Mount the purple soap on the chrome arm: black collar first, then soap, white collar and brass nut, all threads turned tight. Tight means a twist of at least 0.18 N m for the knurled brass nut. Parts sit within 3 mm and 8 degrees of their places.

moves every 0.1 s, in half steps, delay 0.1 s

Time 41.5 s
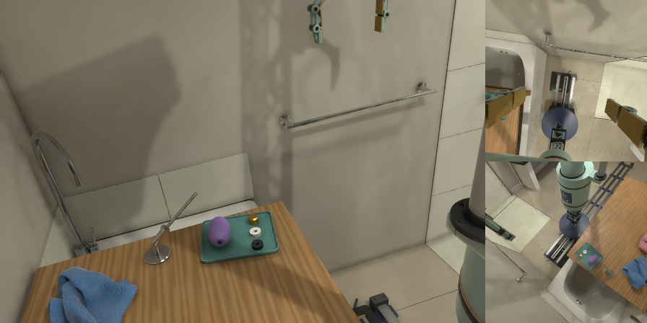C528 R566563528500600500596500527176e591396447

hold
B497500500
B490500500
B481500500
B471500500
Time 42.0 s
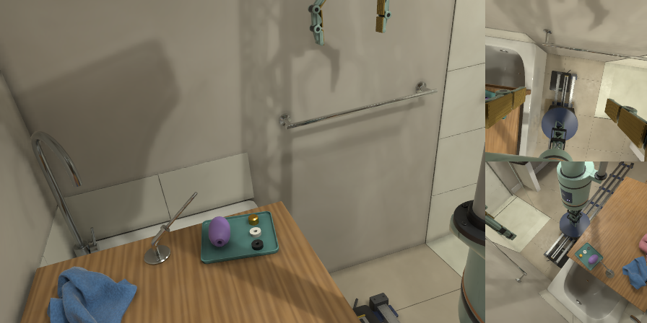C528 R568564524500600500596500527176e592396444

B462500499
B455501499
B449501500
B444500500
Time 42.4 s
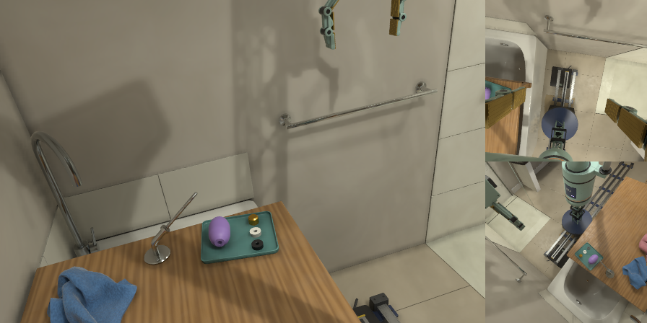C528 R573564505500600500596500527176e597396425

B440500499
B437500499
B437500499
B438500499
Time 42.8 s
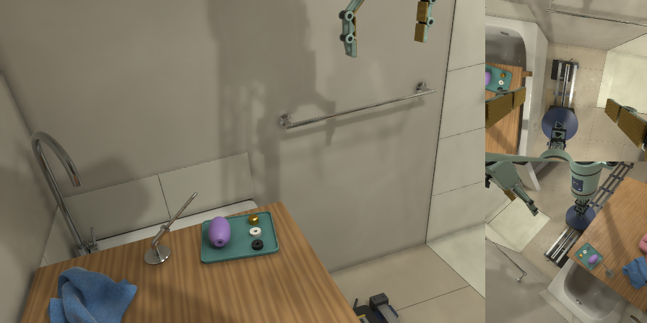C528 R581563479500600500596500527176e604396399

B440500500
B444500500
B449500499
B455500499
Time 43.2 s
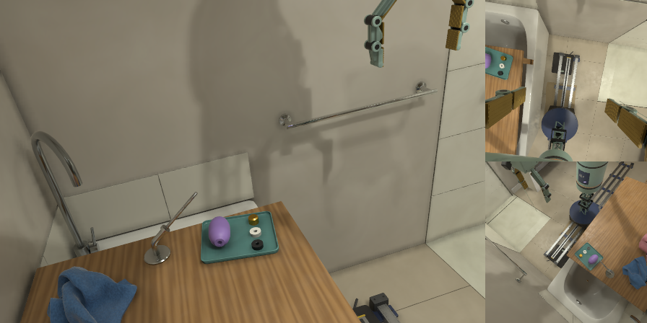C528 R588563455500600500596500527176e611396374

B462500500
B471500500
B480500500
B490500500
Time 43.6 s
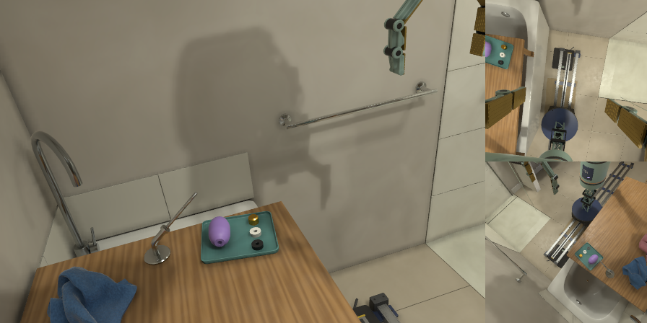C528 R592563441500600501596500527176e615396361

hold
hold
hold
hold
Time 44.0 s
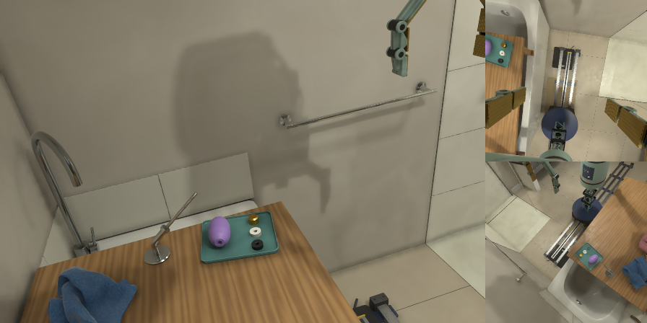C528 R592563441500600500596500527176e615396361

hold
R473512498500500500488
R446526494500502500468
R422544492500506500500
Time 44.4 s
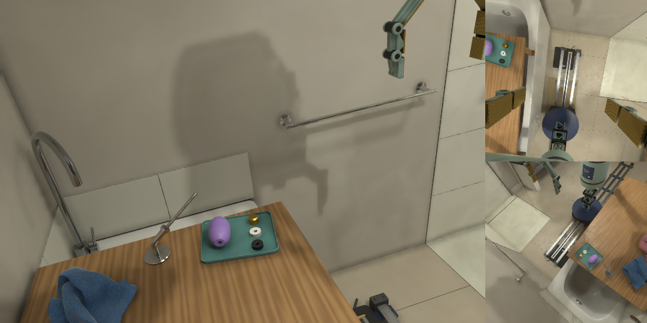C528 R586566440500600500597500526172e612397362

R413554489500508500460
R409558490500508500464
R409562488500508502460
R409564490503510504500
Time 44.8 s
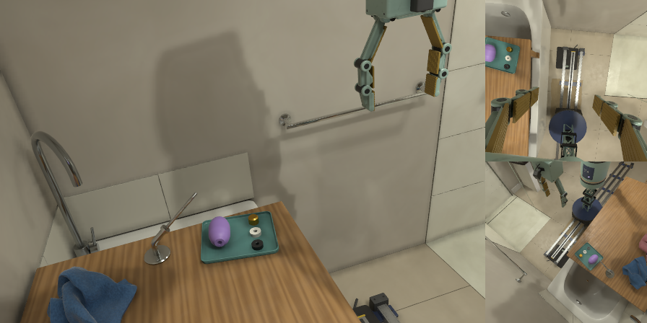C528 R566579438502600499598499520116e598405369

R409564490503510504469
R409562490501510504500
R409562490501510504471
R409564488501510504500
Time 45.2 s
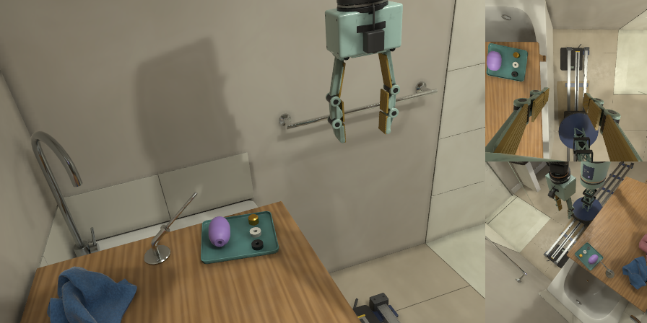C528 R547593436502600500599498511076e582414375

R409564488501510504472
R411564489501512504500
R411566489503512504485
R412566491503510504500
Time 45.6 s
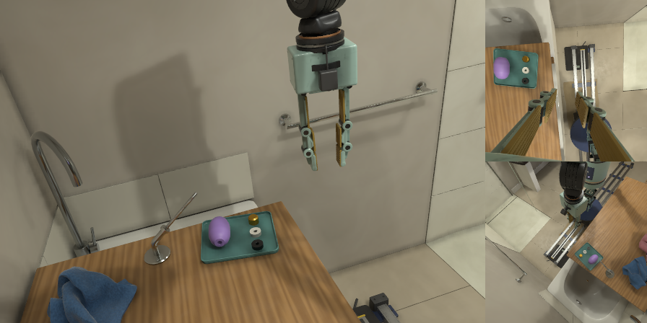C528 R527607433502600499600498503043e566426379

R412566491501510504500
R413568489501510504500
R413570489503510506500
R413570489503510506500
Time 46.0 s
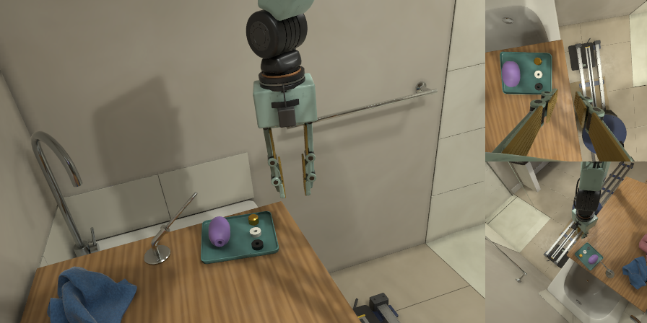C528 R508622431502600499600498495043e551440381

R416568491501510504500
R420568492501510504500
R430564492503508504500
R453550495503506506500
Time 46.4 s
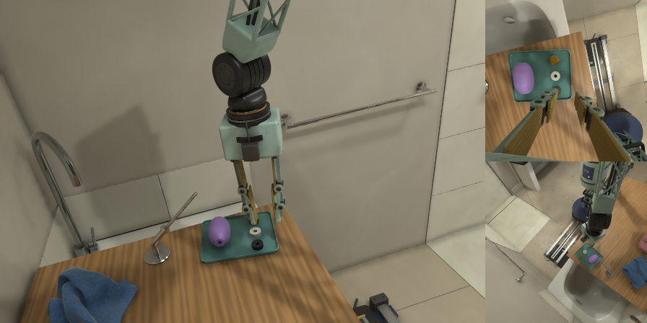C528 R491637429502600499599498488043e537456382

R475536498
R492522499
R496514501
hold
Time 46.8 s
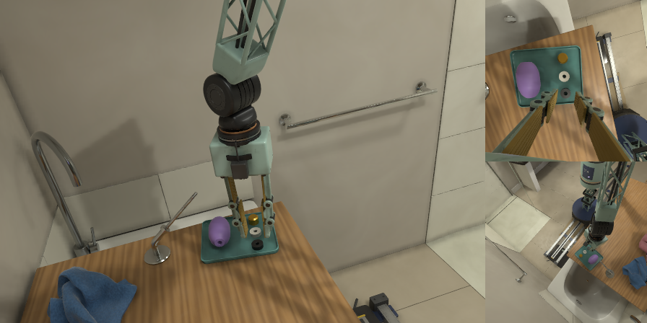C528 R487643428500600500599500486043e534460383

hold
R500500500
hold
hold
hold
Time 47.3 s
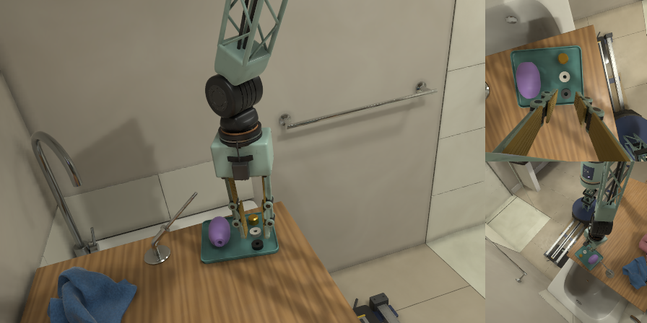C528 R487643428500600500599500486043e534460383

R500520498
R500538498
R500544498
R500534498
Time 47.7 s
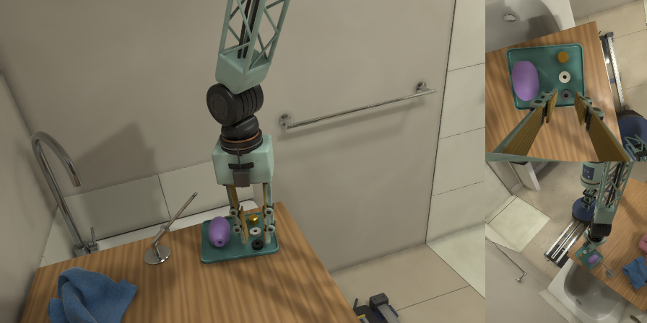C528 R487650428500600500599500486043e532465385

R500518500
hold
hold
R500500500500502500460
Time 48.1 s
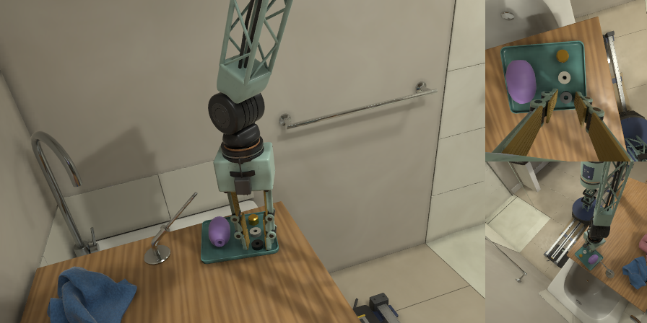C528 R487652428500600500599500486043e532467385

R500500500500502500460
R500500500500500500460
R500500500500498500463
hold
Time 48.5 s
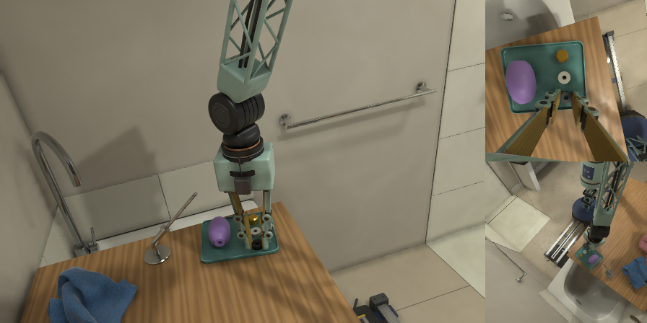C528 R487652428500600500599500486028e532467385

hold
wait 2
R495480505497504507500
R489460510494508513500
R486446514487512520500
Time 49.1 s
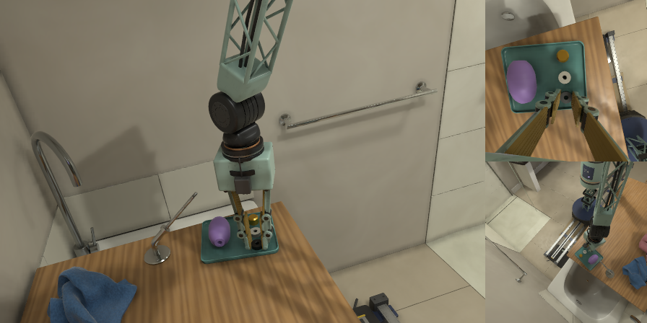C528 R486649429497600499599503484028e535463386

R482446517484514527500
R481444521480516531500
R477440524481518533500
R477444524481516533500
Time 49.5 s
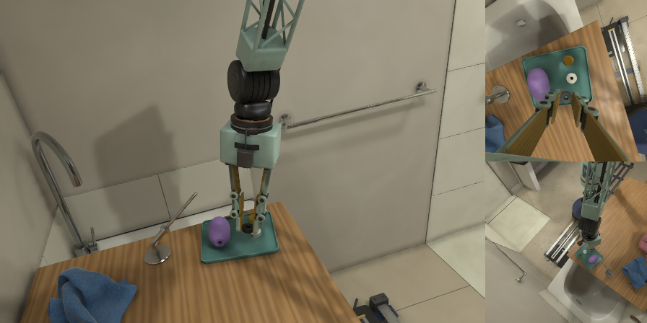C528 R482637432478597490594518472028e546457391

R477446524483516535500
R478446526483518535500
R478446526481518535500
R477448524481516535500
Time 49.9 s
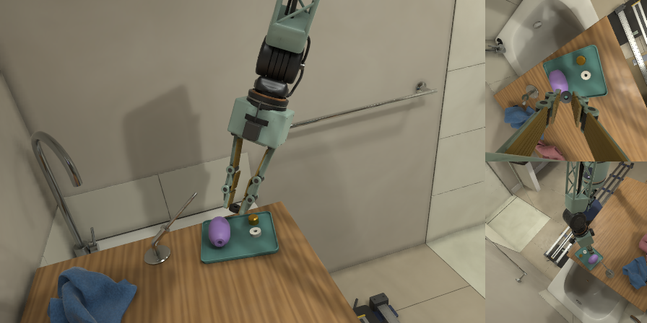C528 R478625437455588483583534457028e556454398

R477448524483516535500
R477448522485516533500
R479452519484514531500
R482466515487512524500
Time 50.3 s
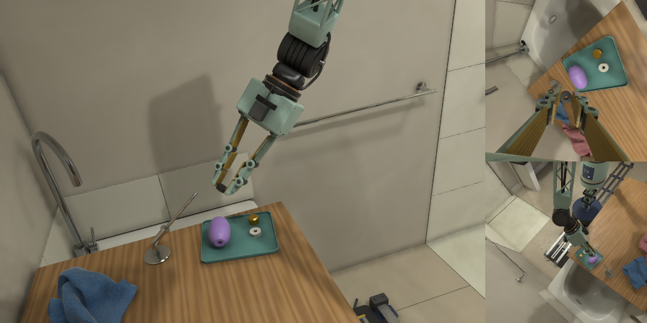C528 R472614442435573480568545443028e564455403

R486480512493508517500
R489492506496504511500
R492498501497502507500
R496500501
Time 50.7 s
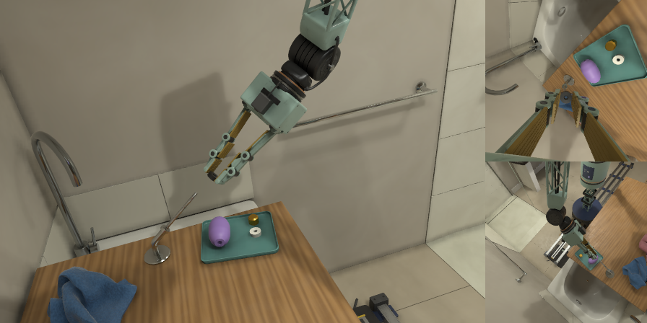C528 R470610444427565480561549437028e565457405

hold
R500500500
hold
R498502498
R485508492
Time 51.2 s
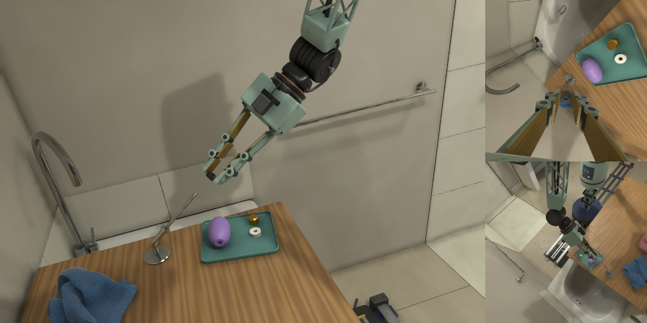C528 R469610444426564480560549437028e565457405

R469518484
R461526484
R466528487
R475522494
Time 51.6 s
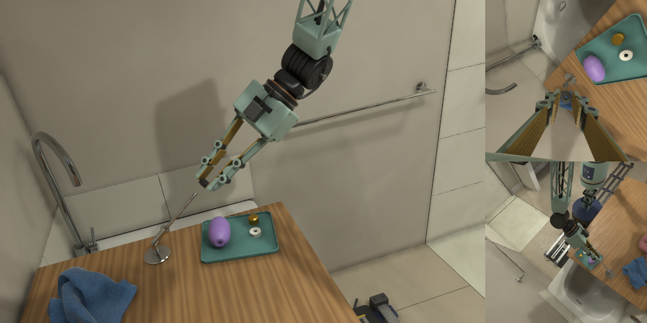C528 R463615441426565479560549437028e559462404

R481516497
R485512494
R483516494
R469526493
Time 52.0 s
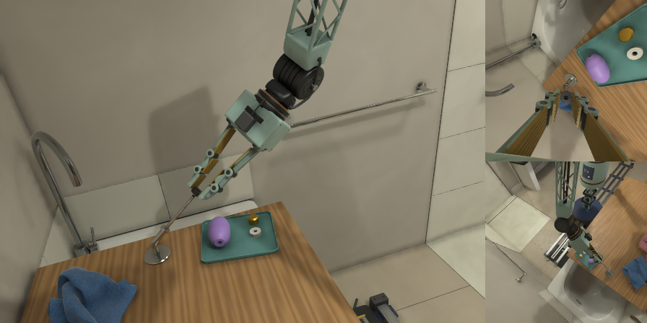C528 R458618440426564480560549437028e556465404

R454540489
R445548484
R443548484
R445548486
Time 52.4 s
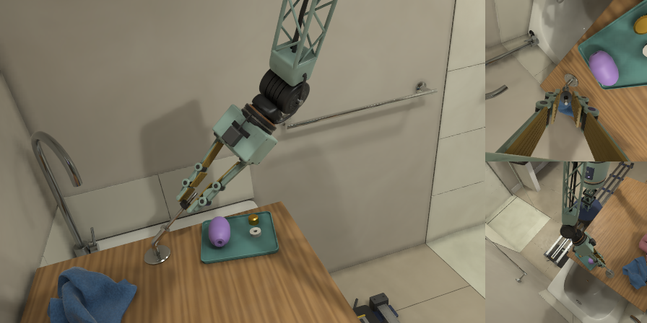C528 R448627437426564479561549437028e547475404

R447546486
R462534490
R477522493
R488510498
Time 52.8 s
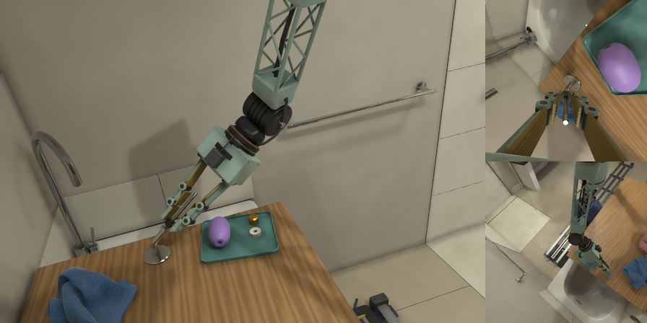C528 R438636434426564480560549437028e541482402

hold
R500500500
hold
R500500500500500500515
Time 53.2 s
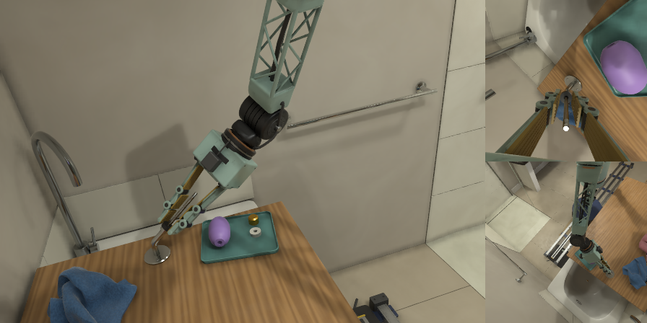C528 R438637434426564480560549437028e540482402

hold
hold
hold
hold
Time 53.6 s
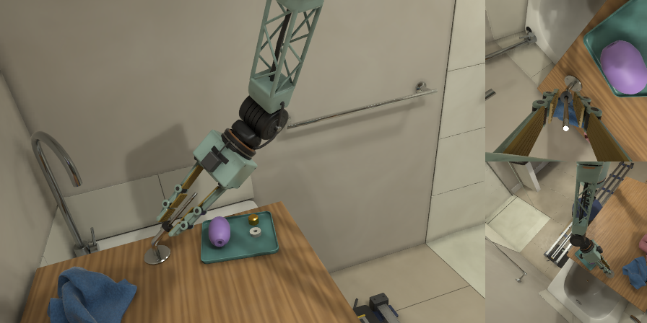C528 R437637434426564480560549437043e540483402

hold
R509488495507496495500
R517476489514492488504
R517468481519490481500
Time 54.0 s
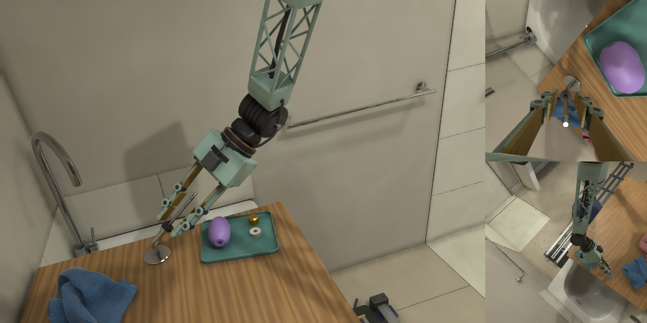C528 R439634433429568481563550441045e540477400

R515474478525486476506
R514478474527484476500
R516482475524484474505
R519488477524484472500
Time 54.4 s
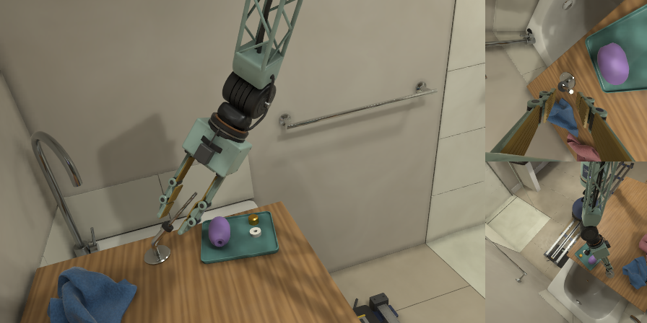C528 R443629428442581488577549458056e538464389

R523494480526484472504
R528500484526484472500
R529502490524486472504
R527506492520486475500
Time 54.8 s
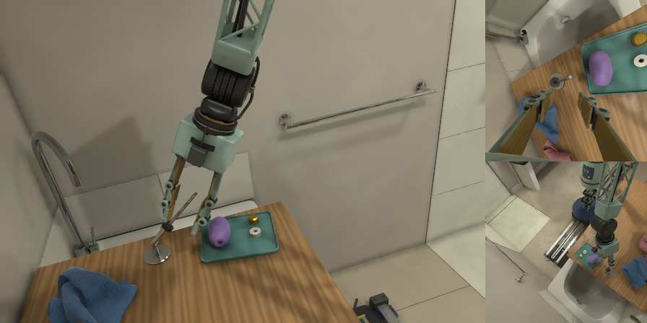C528 R449628425459591498589539476064e534456379

R526506496519488477500
R524508498519490479504
R522510501517492481500
R521510503518492483500
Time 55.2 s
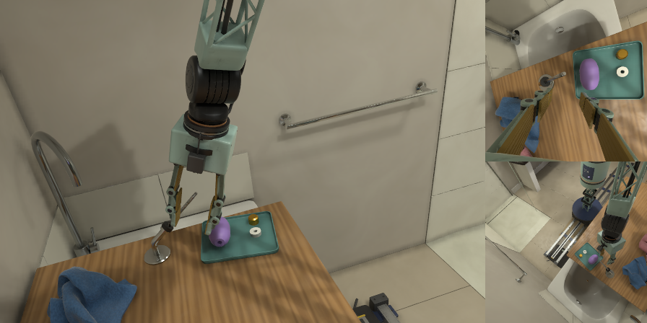C528 R454630424472596508595529488068e531453373

R519510507516492483500
R519510507516492483500
R520512511516494483500
R518512511516494483500
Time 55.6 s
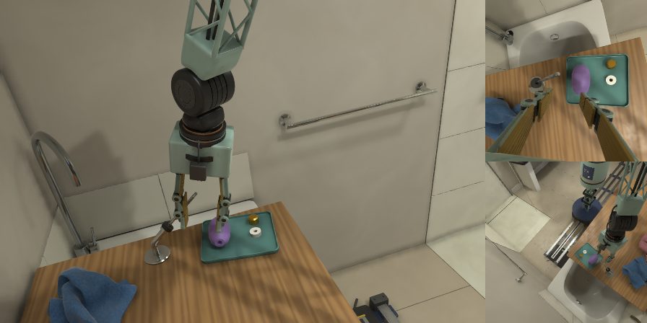C528 R458632426481597517598519497068e528454370

R519512515517492481500
R519512521519492479500
R518512524519492481500
R513510520518494485500
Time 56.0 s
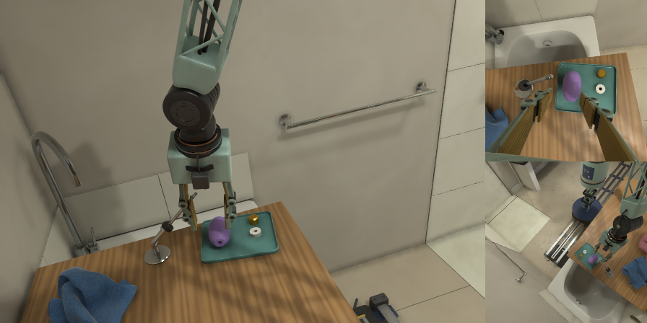C528 R463635430492596528600507505068e523457367

R509510517512496488500
R506510511509498493500
R503508506505498495500
hold
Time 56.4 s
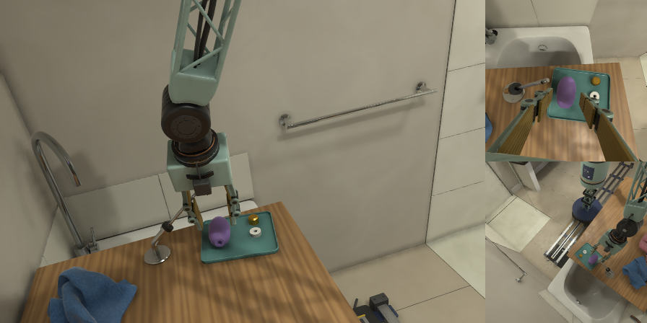C528 R464637433497594534600500508068e521460366

hold
hold
R499516506
R500532512
